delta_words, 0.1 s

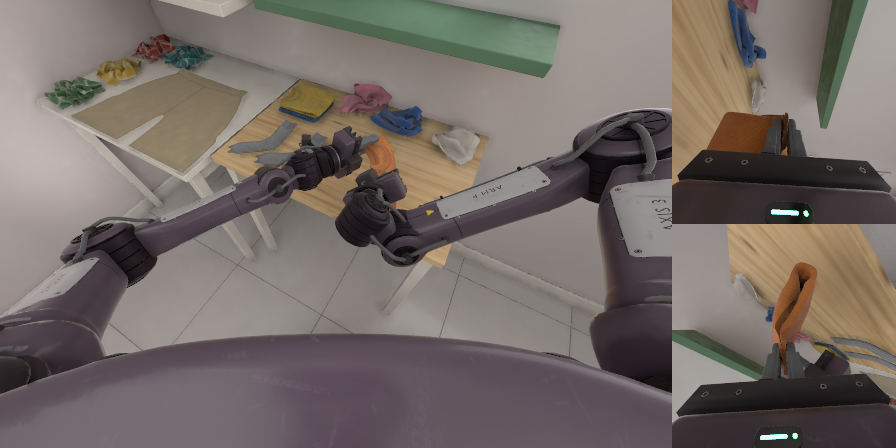R 103 418 378, 30 47 83, -82 57 -3, 8. L 92 421 507, 77 13 62, 17 -99 0, 8. Base. Head 0 58. Camera 621, 0 85 53, 100 0 0

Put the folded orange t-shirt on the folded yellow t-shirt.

R right 0 tipaway 0 close 3 L right 0 tipaway 0 close 4 B534541477
